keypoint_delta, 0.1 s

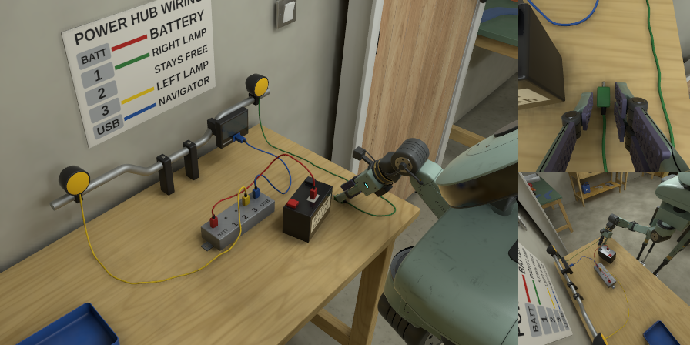R 237 938 1086, -47 79 39, 65 0 76, 26. Camera 1823, 0 62 78, 100 0 0

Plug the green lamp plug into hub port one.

R500506500500501500500501500
